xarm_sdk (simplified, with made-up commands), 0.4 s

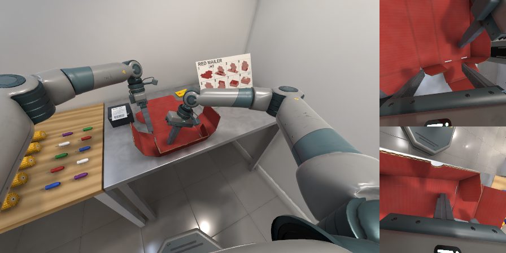R 564 -30 16, -8 47 -88, -16 87 48, 0. L 662 58 72, -31 -6 -95, -93 -18 32, 122. Base. Camera 135 -22 532, 69 -18 -70, -26 -97 0
right.set_servo_cartesian([564.4, -30.3, 15.9, 151.6, 0.3, -170.0])
right.set_gripper_position(0)
left.set_servo_cartesian([662.1, 58.5, 71.7, 161.4, -0.2, -79.3])
left.set_gripper_position(808)
base.move(0.0, 0.0, 0.0)

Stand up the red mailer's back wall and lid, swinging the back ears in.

right.set_servo_cartesian([563.8, -30.0, 6.3, 152.0, 0.1, -170.0])
left.set_servo_cartesian([634.5, 53.3, 95.0, 160.0, -0.2, -79.9])
left.set_gripper_position(796)
base.move(-0.2, 0.1, 0.0)
